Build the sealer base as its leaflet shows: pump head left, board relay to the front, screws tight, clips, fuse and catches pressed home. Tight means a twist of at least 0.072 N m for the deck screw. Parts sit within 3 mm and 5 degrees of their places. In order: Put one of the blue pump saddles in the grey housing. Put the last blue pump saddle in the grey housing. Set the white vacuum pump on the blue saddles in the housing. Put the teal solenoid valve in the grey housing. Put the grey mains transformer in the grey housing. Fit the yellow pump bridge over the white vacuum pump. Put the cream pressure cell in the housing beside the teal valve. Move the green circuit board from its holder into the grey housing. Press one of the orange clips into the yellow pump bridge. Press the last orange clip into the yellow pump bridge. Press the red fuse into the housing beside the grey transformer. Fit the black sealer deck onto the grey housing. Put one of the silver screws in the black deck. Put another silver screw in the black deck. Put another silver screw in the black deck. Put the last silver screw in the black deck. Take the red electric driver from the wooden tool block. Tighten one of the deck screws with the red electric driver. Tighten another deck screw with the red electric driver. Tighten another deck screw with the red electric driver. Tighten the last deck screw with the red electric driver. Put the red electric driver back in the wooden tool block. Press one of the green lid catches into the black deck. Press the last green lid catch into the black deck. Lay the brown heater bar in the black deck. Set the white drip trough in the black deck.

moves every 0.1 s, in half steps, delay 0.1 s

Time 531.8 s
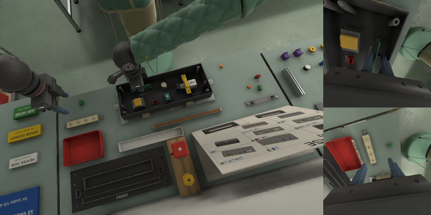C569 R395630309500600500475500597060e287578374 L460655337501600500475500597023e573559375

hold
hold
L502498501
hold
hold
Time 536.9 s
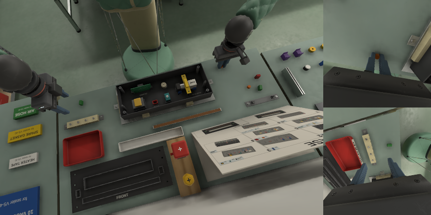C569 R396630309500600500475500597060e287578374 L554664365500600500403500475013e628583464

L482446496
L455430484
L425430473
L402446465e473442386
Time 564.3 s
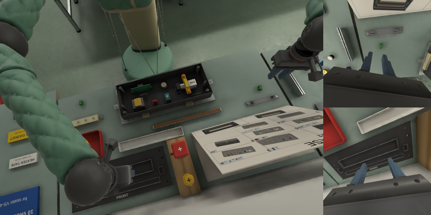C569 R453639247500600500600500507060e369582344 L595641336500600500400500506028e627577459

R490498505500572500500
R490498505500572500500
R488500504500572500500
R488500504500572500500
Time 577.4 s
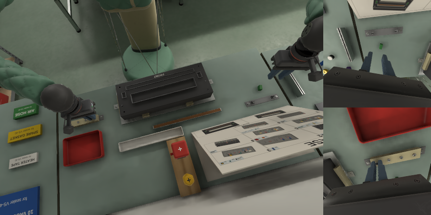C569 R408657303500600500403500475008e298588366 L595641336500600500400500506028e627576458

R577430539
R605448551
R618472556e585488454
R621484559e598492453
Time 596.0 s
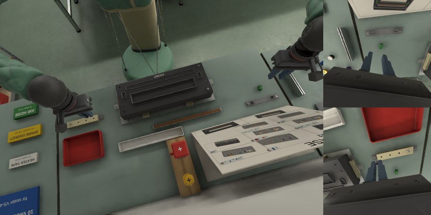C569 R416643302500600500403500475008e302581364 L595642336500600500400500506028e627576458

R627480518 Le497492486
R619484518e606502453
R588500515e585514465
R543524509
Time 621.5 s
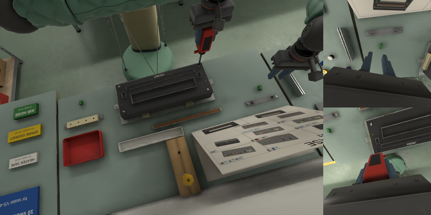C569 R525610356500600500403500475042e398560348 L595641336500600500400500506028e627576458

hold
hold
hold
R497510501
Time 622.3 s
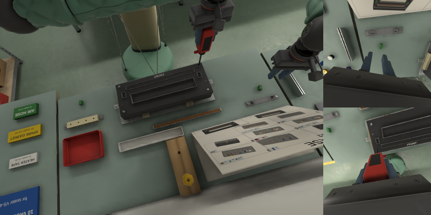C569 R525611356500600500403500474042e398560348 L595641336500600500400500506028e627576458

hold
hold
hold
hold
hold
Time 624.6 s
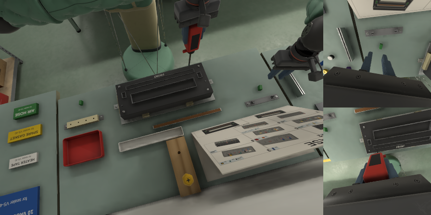C569 R510604353500600499405500469042e384557347 L595641336500600500400500506028e627576458

R374494471500504500500e387510500
R379494471e394512504
R377494470502504501500e392512510
R377494470
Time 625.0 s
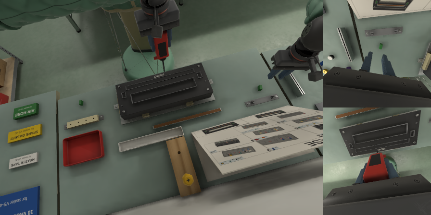C569 R484603346501600499404501471042e358558347 L595641336500600500400500506028e627576458

R375496470499504502500
R375496470
R377498470500502500500
R382502472502502501500e404520531
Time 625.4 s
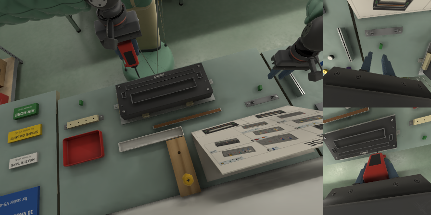C569 R458603339500600499404500474042e333560352 L595641336500600500400500506028e627576458

R413508481e434518523
R445512488499502502500e461516514
R474510495e486514503
Re501506498
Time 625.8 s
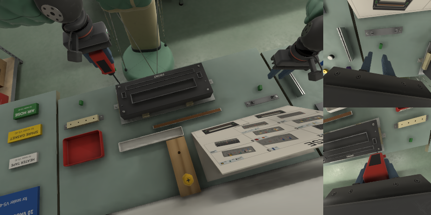C569 R439606334500600500403500475042e316564358 L595641336500600500400500506028e627576458

hold
hold
R495502502
R495510502501500498500
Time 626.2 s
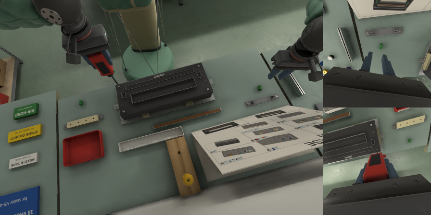C569 R439606334500600500403500475042e315564358 L595642336500600500400500506028e627576458

R497512503
R497508503
R499506502
R499508502
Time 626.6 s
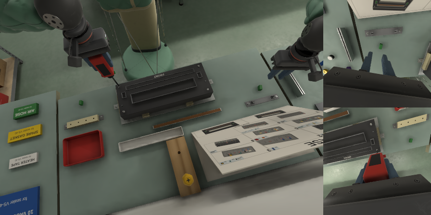C569 R438609334501600500403501475042e314566358 L595641336500600500400500507028e627576458

R499510504
R497512503
R497514501
hold
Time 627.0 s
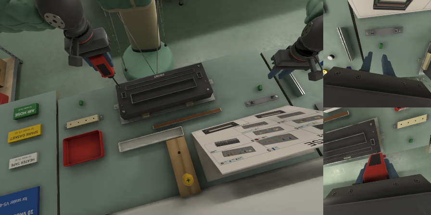C569 R438610334500600499403500475042e314566358 L595641336500600500400500506028e627576458

hold
hold
hold
hold
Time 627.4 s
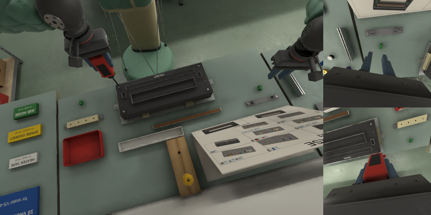C569 R438610334501600500403501475042e314566358 L595641336500600500400500506028e627576458

hold
hold
R497514503
hold
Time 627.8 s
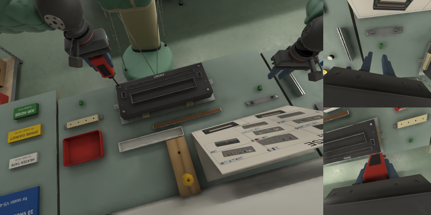C569 R438610334501600500403500475042e314566358 L595641336500600500400500506028e627576458

R499514502
R499514502
hold
hold
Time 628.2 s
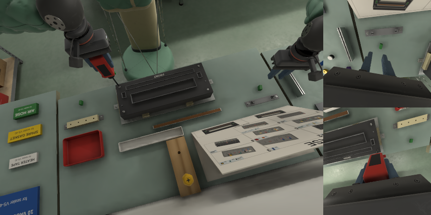C569 R438610334500600500403500475042e314566358 L595641336500600500400500506028e627576458

hold
hold
hold
hold
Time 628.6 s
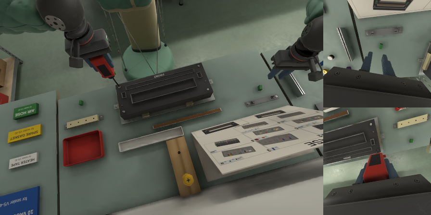C569 R438610334500600500403500475042e314566358 L595641336500600500400500506028e627576458

R497514503
hold
hold
R499512502
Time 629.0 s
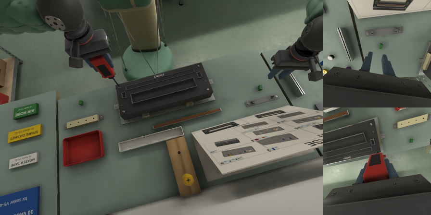C569 R438610334501600500403501475042e314567358 L595641336500600500400500506028e627576458

hold
hold
hold
hold
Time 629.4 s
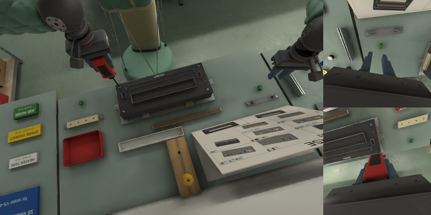C569 R438611334500600500403500475042e314567358 L595641336500600500400500506028e627576458

hold
hold
hold
hold
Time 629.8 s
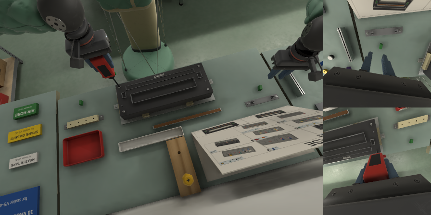C569 R438611334501600500403500474042e314567358 L595641336500600500400500506028e627576458

hold
hold
hold
R497504503500502500500
R495498502500500500500
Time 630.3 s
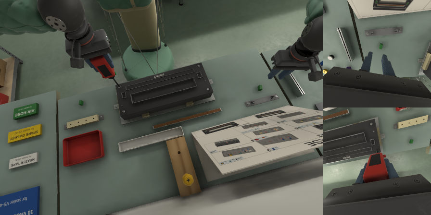C569 R438611334500600500404500473042e314567358 L595641336500600500400500506028e627576458

R495498502500494500500
R497496503500490500500
R497494503
R497490503
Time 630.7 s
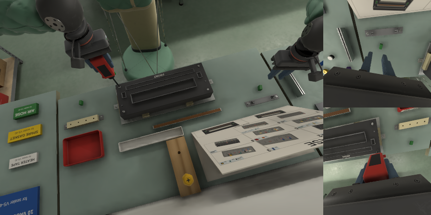C569 R438611334501600500405501469042e314567358 L595641336500600500400500506028e627576458

R497484503
R499484504
R499488502
hold
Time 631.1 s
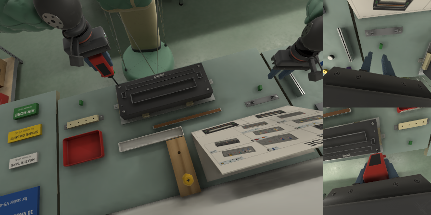C569 R438609334501600500405501469042e314566358 L595641336500600500400500506028e627576458

hold
hold
R501480492
R505468474
R515468442500504500500e540486485
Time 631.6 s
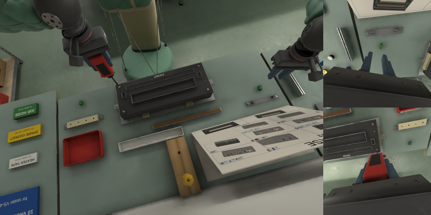C569 R438608333501600500405501469042e315566358 L595641336500600500400500506028e627576458

R522480415499506502500e552492479
R528490399499508502500e565496474
R527498401
R517506430498504499500
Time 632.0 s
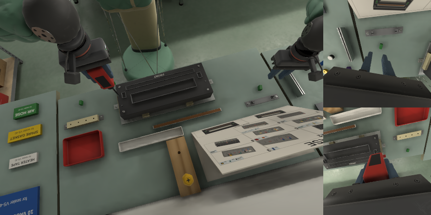C569 R443604317499600501404500473042e323563355 L595641336500600500400500506028e627576458

R509512458
R502510484498502499500
hold
hold
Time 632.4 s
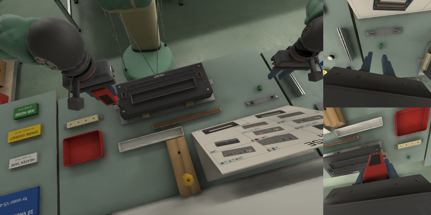C569 R446606306500600500403500475042e329564353 L595641336500600500400500506028e627576458

hold
R497504501
R497510501
R497512503
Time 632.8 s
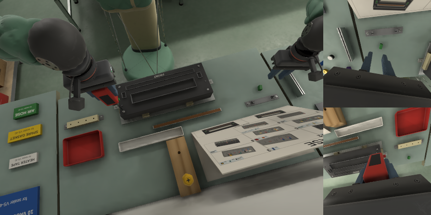C569 R446607306500600500403500475042e329565352 L595641336500600500400500506028e627576458

R497508503498500499500
R497508501
R497508501
R497512501
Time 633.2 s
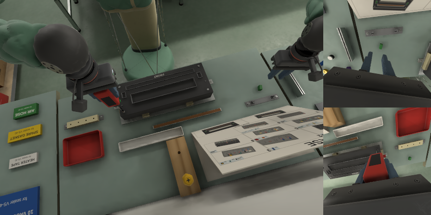C569 R446609306500600500403500475042e328566352 L595641336500600500400500506028e627576458

R497514501
hold
R497516501
hold
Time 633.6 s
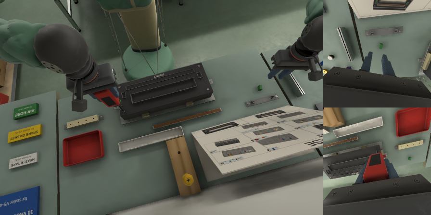C569 R446610306500600500403500475042e328566352 L595641336500600500400500506028e627576458

hold
hold
hold
hold
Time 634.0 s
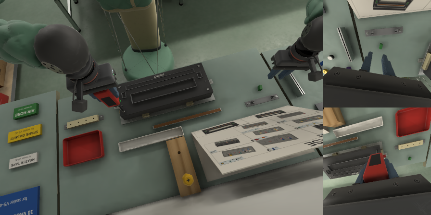C569 R446610306500600500403500475042e328567352 L595641336500600500400500506028e627576458

hold
hold
R497516501
hold
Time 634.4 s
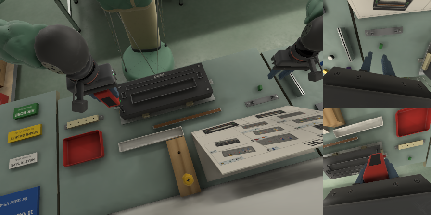C569 R446610306500600500403500475042e328567352 L595641336500600500400500506028e627576458

hold
hold
hold
hold
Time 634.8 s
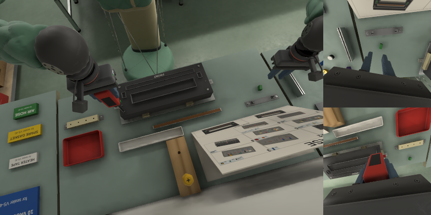C569 R446610306500600500403500475042e329567352 L595641336500600500400500506028e627576458

hold
hold
hold
hold
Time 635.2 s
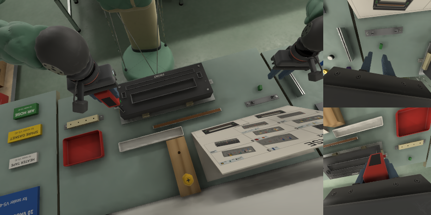C569 R446610306500600500403500475042e329567352 L595641336500600500400500506028e627576458

hold
hold
hold
hold
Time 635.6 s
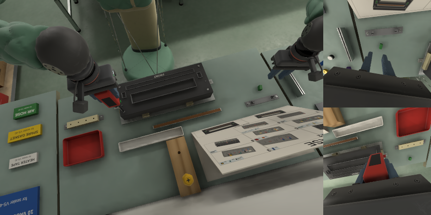C569 R446610306500600500403500475042e329567352 L595641336500600500400500506028e627576458

hold
hold
hold
hold
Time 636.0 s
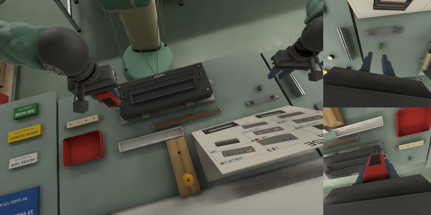C569 R446611306500600500403500474042e328567352 L595641336500600500400500506028e627576458

hold
hold
hold
hold
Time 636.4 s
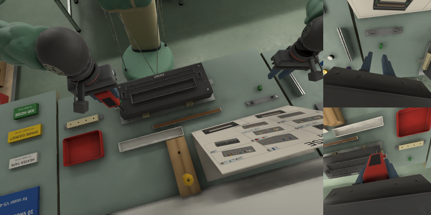C569 R446611306500600500404500473042e328567352 L595641336500600500400500506028e627576458

R499510502
hold
hold
R497504501
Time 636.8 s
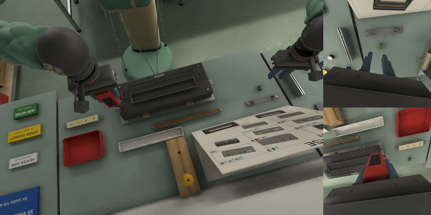C569 R446611306500600500404500473042e329567352 L595641336500600500400500506028e627576458

R497500501499500497500
R497498501499496497500
R499498502498492499500
R499494502498492499500
R499490502
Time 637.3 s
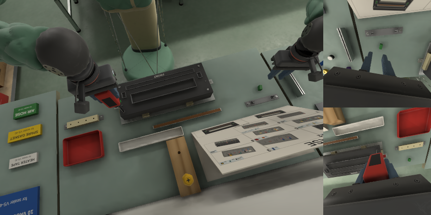C569 R446611305500600501404500471042e329567352 L595641336500600500400500506028e627576458

R497486503
R499484504
R499486504
hold
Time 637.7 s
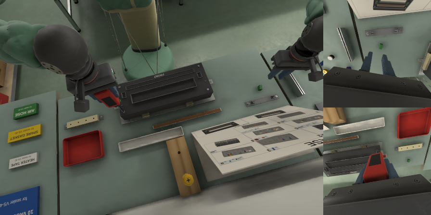C569 R446609305500600500405500468042e328567352 L595641336500600500400500506028e627576458

hold
R497496501
R500494500
R515482488
